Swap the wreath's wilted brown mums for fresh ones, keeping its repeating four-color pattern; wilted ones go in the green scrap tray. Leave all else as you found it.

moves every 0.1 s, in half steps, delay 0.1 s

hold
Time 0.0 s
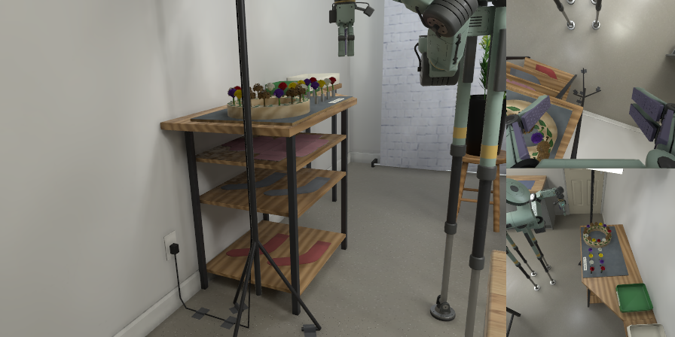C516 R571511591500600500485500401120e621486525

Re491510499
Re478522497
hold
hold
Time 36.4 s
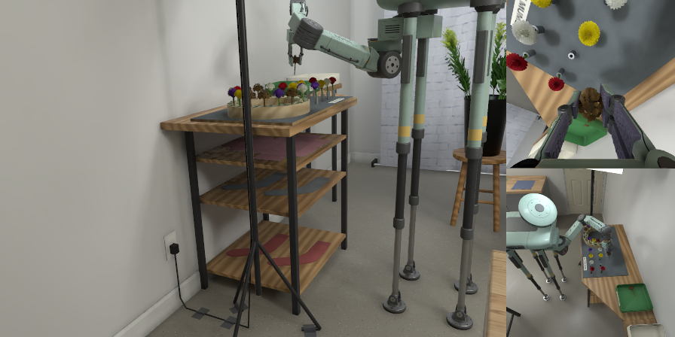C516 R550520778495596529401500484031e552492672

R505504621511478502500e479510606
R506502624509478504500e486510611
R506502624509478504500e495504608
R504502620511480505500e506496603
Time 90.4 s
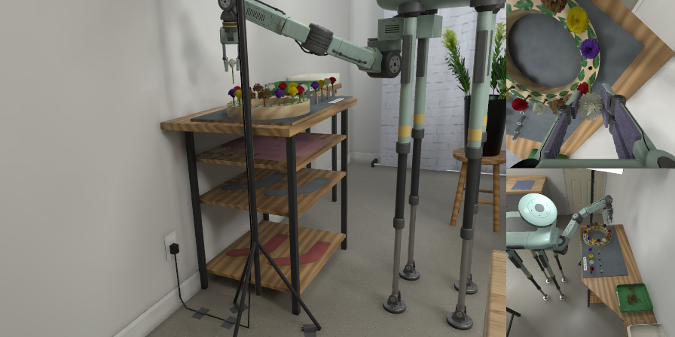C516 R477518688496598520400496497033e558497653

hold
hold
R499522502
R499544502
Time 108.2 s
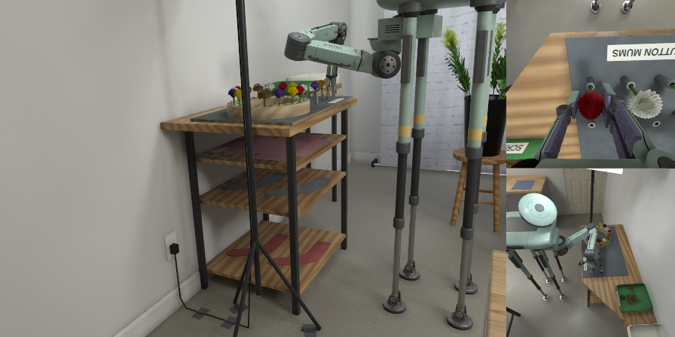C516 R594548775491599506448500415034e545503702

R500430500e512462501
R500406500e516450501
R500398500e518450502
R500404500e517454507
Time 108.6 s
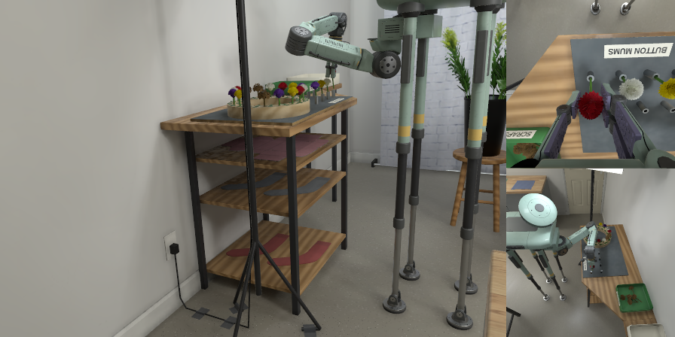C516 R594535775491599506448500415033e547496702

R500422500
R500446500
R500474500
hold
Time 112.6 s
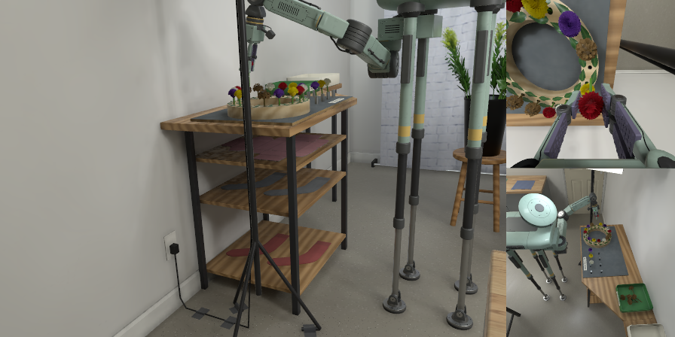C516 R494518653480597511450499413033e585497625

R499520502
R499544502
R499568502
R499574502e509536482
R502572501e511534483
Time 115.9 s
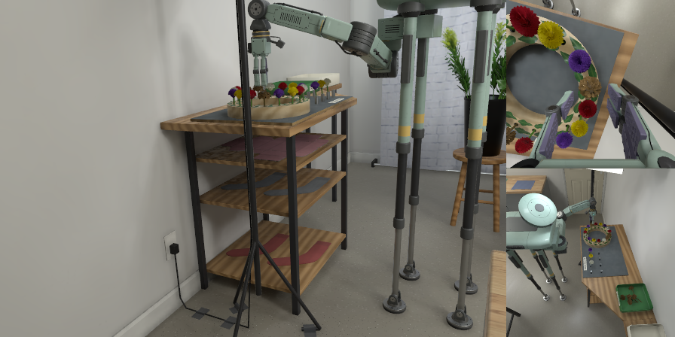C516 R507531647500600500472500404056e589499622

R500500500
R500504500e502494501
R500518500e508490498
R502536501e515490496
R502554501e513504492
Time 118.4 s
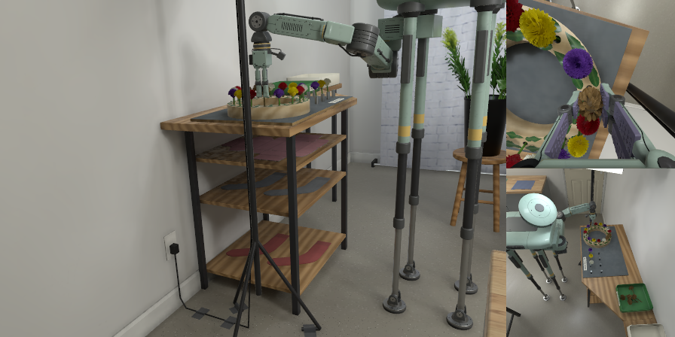C516 R507539648500600500472500404030e591500620

R500404500e491452525
R500418500e490462522
R500440500e489478517
R500464500500500500510e490494508
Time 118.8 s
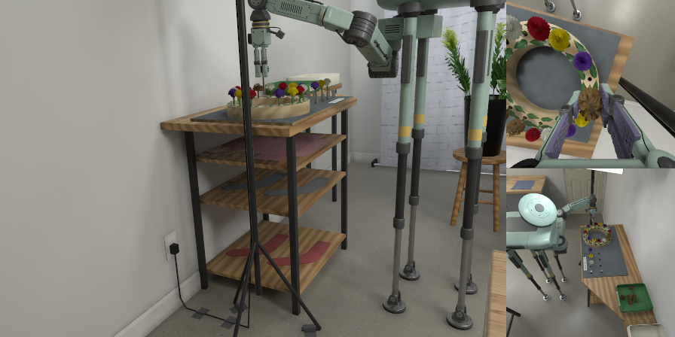C516 R507521648500600500472500404029e590491625

R500486500
hold
hold
R500502500500500500493
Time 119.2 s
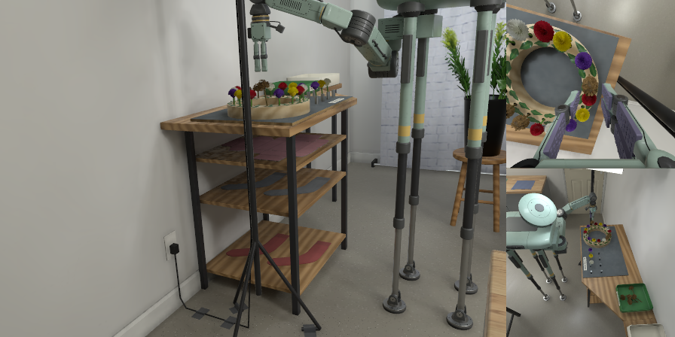C516 R508518648500600500472500404039e589490626

hold
hold
hold
hold
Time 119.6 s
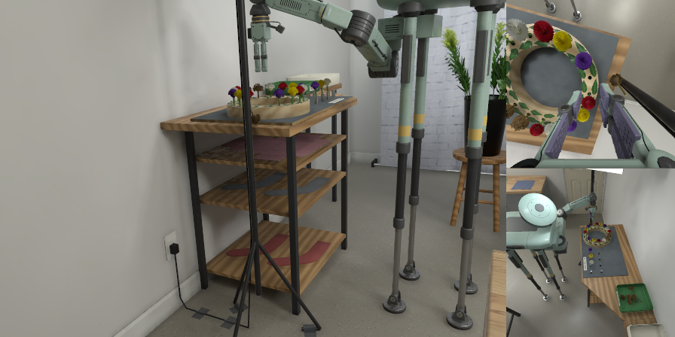C516 R508518648500600500472500404030e589490626

hold
hold
hold
hold
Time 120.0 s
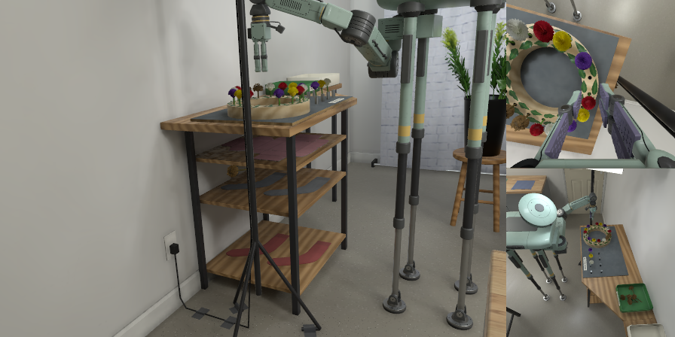C516 R508518648500600500472500404030e589490626

hold
hold
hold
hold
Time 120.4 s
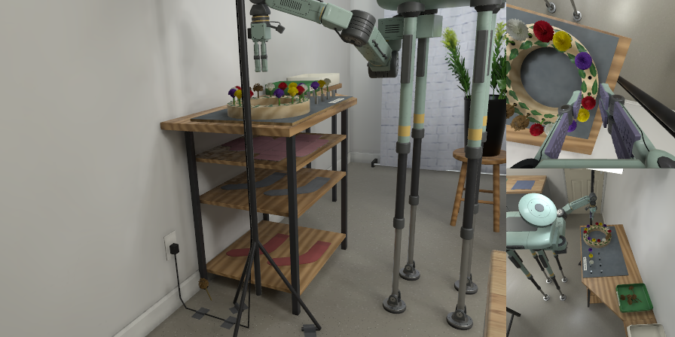C516 R508518648500600500472500404030e589490626

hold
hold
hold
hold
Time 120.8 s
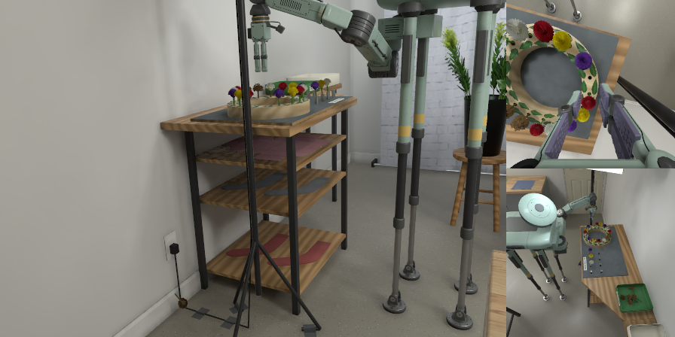C516 R508518648500600500472500404030e589490626

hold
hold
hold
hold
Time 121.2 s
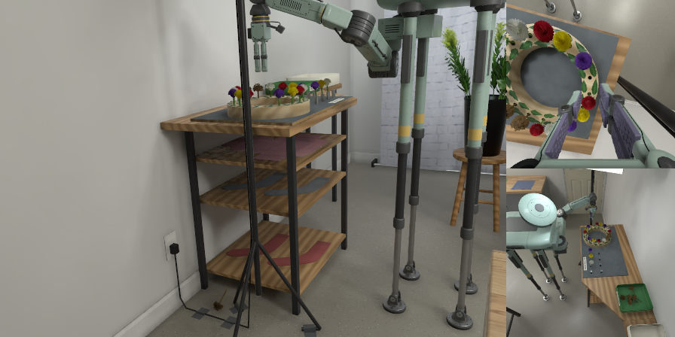C516 R508518648500600500472500404030e589490626

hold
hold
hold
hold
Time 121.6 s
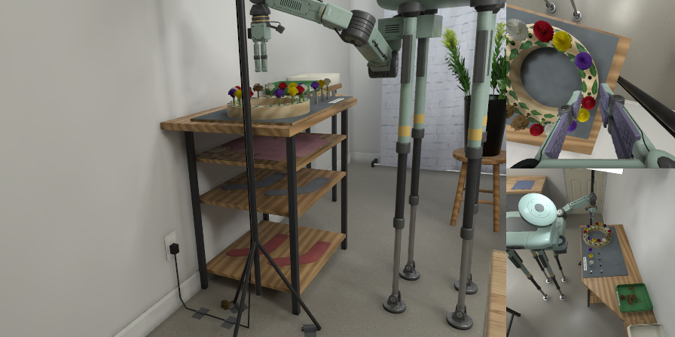C516 R508518648500600500472500404030e589490626

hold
Re494510498
hold
hold
hold
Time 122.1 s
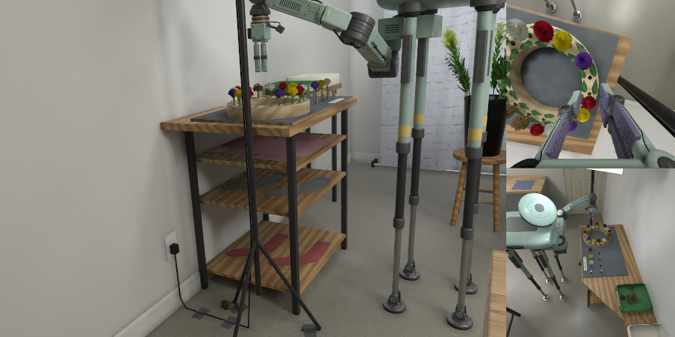C516 R507518648500600500472500404030e588491626

R514500486500500500526
R529500467
R547500445
R560500429e568504466
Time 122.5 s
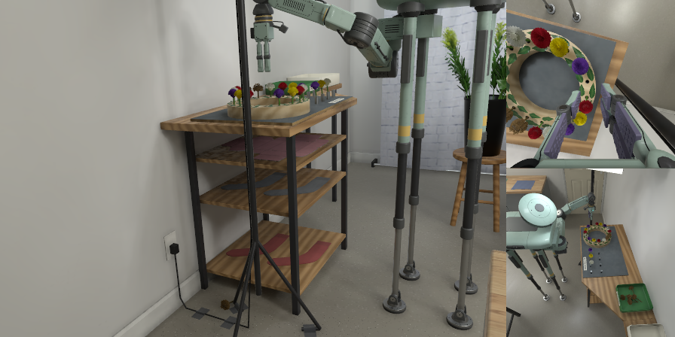C516 R511518644500600500472500404037e591492624

R567500422e584482472
R572498418e588480477
R573498419e579494479
R570500421e569508479
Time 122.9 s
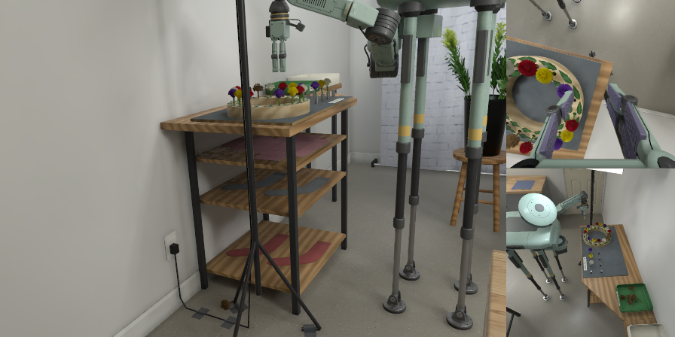C516 R525518628499600500472500404056e607490618

R567500422e563510482
R563500427e553522482
R551500442e536534483
R528502466e515526488
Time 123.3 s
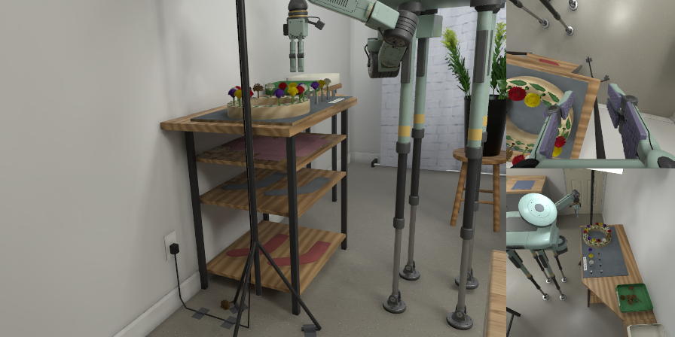C516 R538518612499600501472500404056e620493613

R510500485
R502500497
hold
hold
B500501500
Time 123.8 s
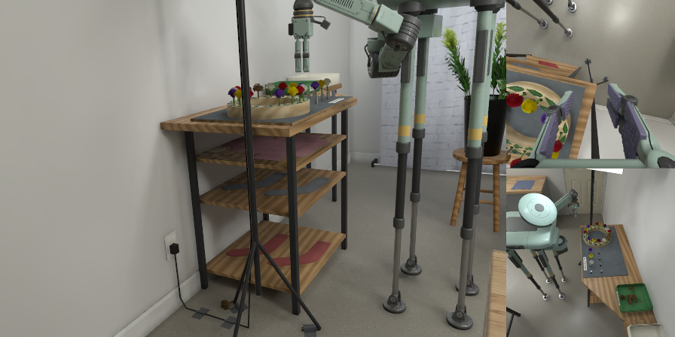C516 R541518609500600500472500404056e622496612

B498503499
B496506497
B494510494
B492514493
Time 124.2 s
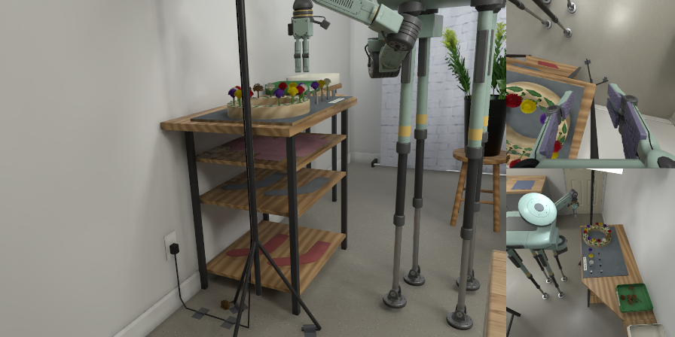C516 R541518608500600500472500404056e622496611

B490518491
B488521490
B486525488
B484528487
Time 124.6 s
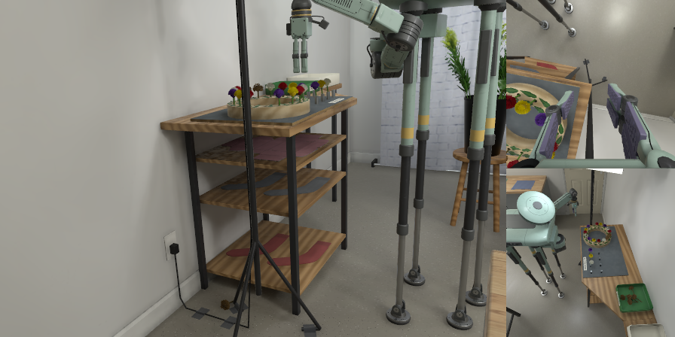C516 R539518603500600500469500405056e620496605

B482530485
B481533483
B480536482
B479538482
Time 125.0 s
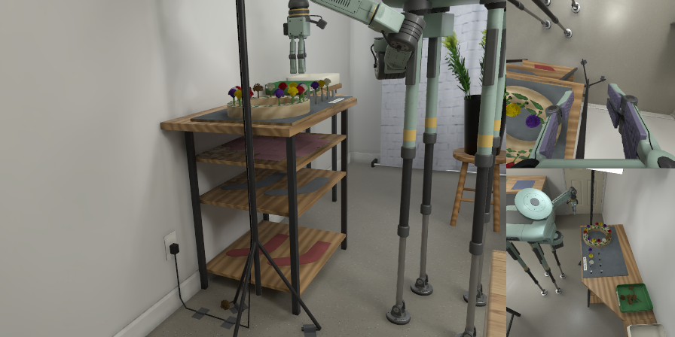C516 R536518595500600500465500406056e617496593

B477540481
B476543479
B475545478
B474546477
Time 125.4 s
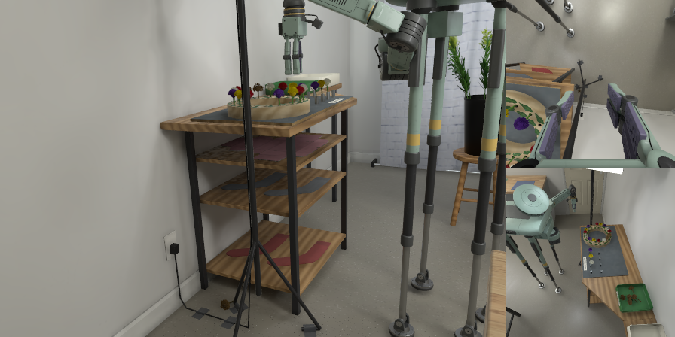C516 R531518584500600500460500409056e613496578

B474546477
B473547476
B473548477
B473549477
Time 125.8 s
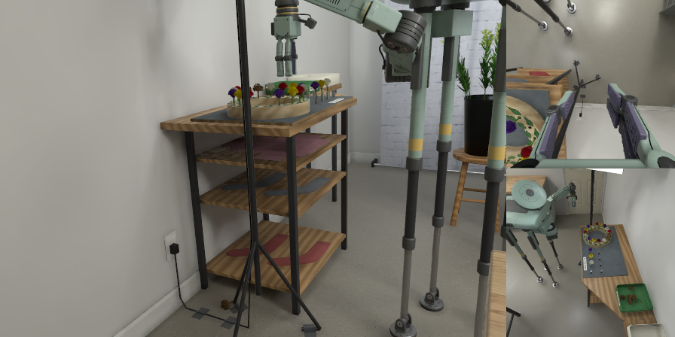C516 R525518572500600500454500411056e606496561

B473549476
B473549476
B473548476
B474547477
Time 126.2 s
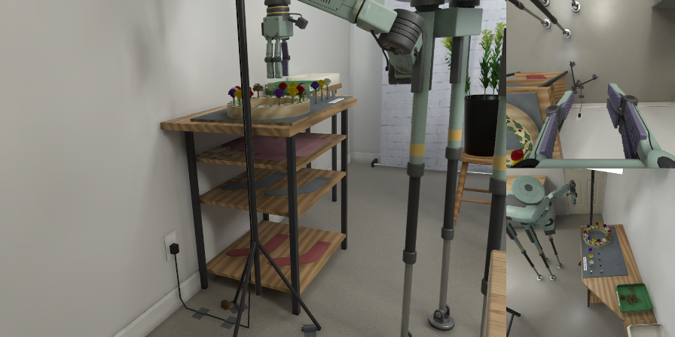C516 R517518560500600500448500415056e598496543

B474546477
B475544478
B476543479
B477542480
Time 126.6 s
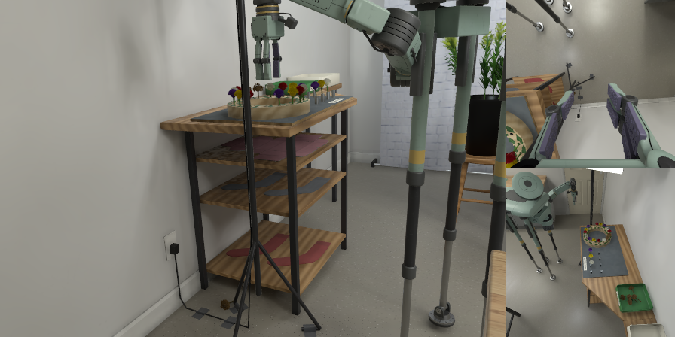C516 R510518549500600500442500418056e589496527

B478539481
B479537482
B480535483
B481532484
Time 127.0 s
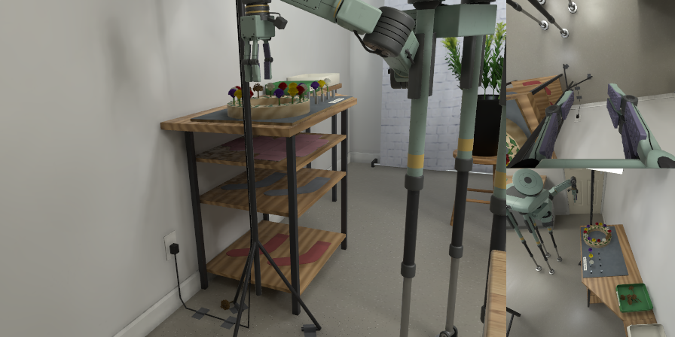C516 R503518541500600500438500421056e581496514

B483529485
B485526487
B487523489
B489518491
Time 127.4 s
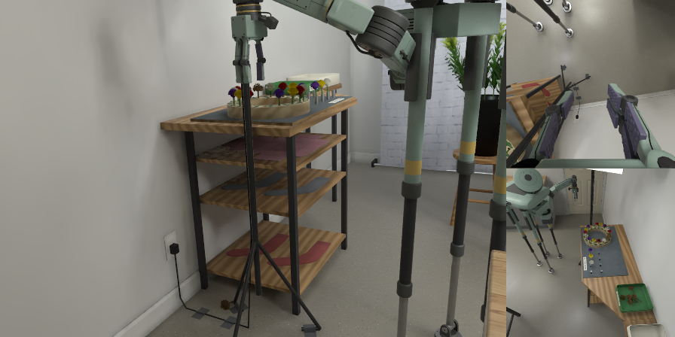C516 R498518534500600500435500424056e574496504

B491515492
B493512494
B496508496
B498505498
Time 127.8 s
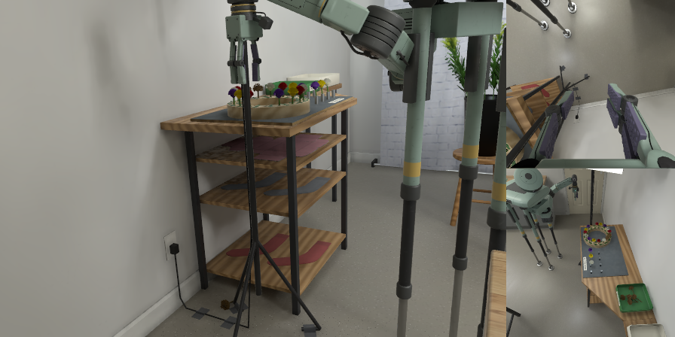C516 R495518531500600500433500425056e570496499

hold
hold
hold
R499500504500516500500e502496501
R497500508500532500500e499490504
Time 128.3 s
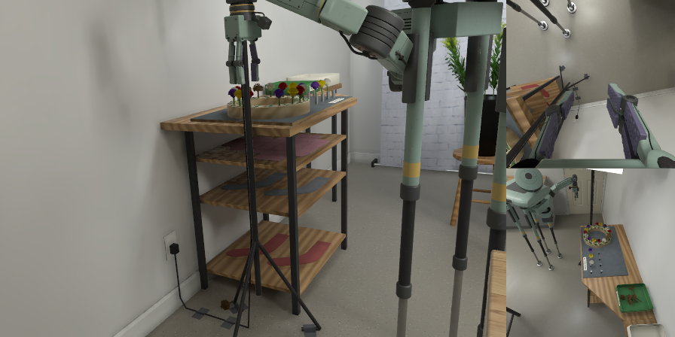C516 R494518531500600500433500425056e569496498

R496500509500540500500e499488504
R496498509500540500500e501486506
R496500509500542500500e501484506
R496500507500538500500e499492504
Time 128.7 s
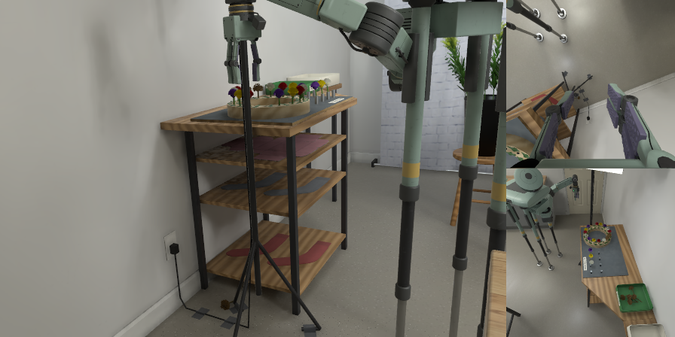C516 R494518533500600500417500444056e569494499

R497500505500524500500
hold
hold
hold
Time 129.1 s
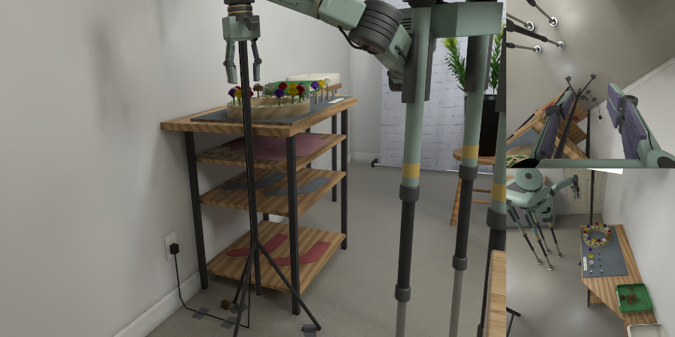C516 R493518534500600500408500460056e569493500

R500502500
R500508500e501508498
R500516500e501518498
R500526500e502528501
R500534500e502536501
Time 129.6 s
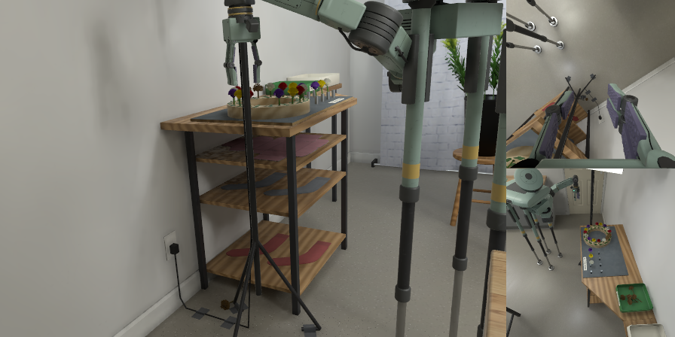C516 R493520534500600500408500460056e569495500

R500542500e500542500
R500548500e501546498
R500558500e501554496
R500552500e502548497
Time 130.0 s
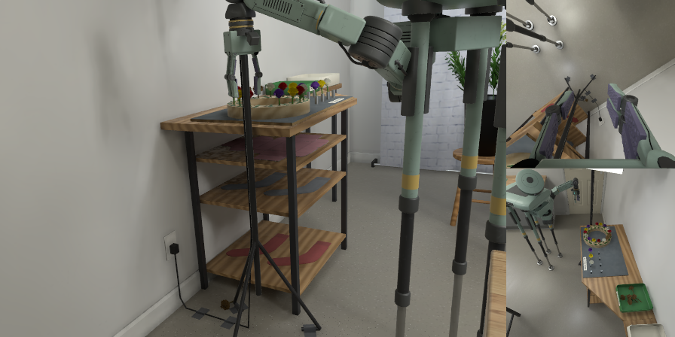C516 R493528534500600500408500460056e569503500

R500546500e501544498
R500538500e500540500
R500536500e500538500
R500538500e500538500
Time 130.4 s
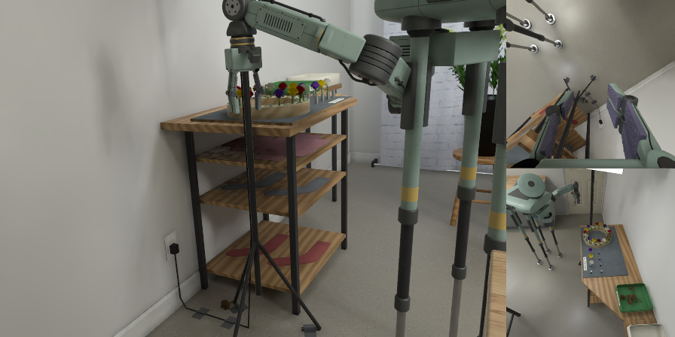C516 R493538534500600500408500460056e569512499

R500538500e500538500
R500538500e500540500
R500538500e500540500
R500540500e500540500
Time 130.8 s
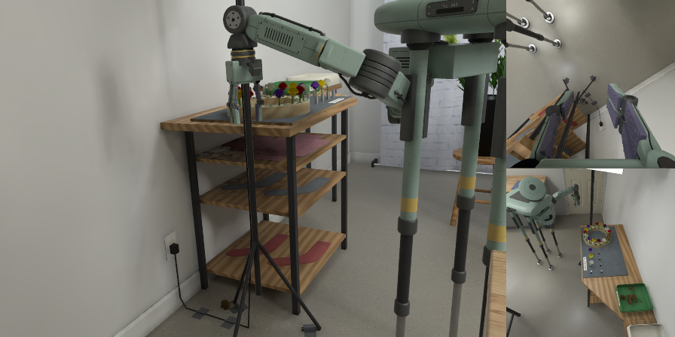C516 R493546534500600500408500460056e569520499

R500536500e502538501
R500540500e502540501
R500546500e500546500
R500544500e500544500
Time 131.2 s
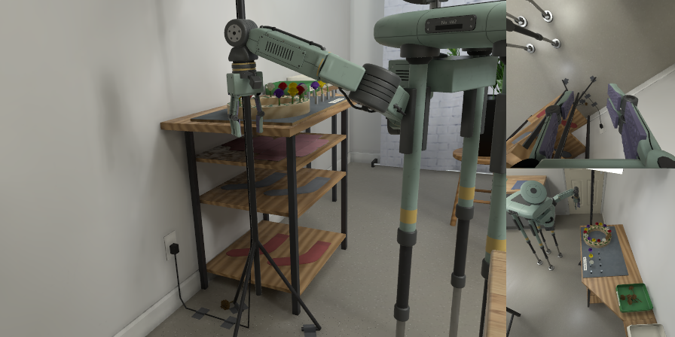C516 R493554534500600500408500460056e569528499

R500544500e500546500
R500546500e500546500
R500546500e500546500
R500542500e500544500
